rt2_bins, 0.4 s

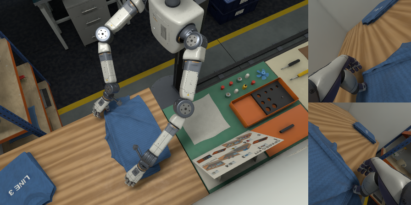R 652 51 832, 14 1 -99, 99 7 14, 45, tips 15 17 124, 21 76 125, 4 77 125, -13 77 121, -27 79 109. L 712 503 834, 14 1 -99, -99 -7 -14, 45, tips 15 -17 124, 21 -76 125, 4 -77 125, -12 -77 121, -27 -79 110. Base. Camera 655 737 2201, -22 -36 -91, -81 58 -4

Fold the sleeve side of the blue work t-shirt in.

0 129 127 130 128 128 128 135 128 128 128 128 128 128 128 128 128 128 128 128 128 128 128 129 129 129 128 128 128 137 128 128 128 128 128 128 128 128 128 128 128 128 128 128 128 128 128 128
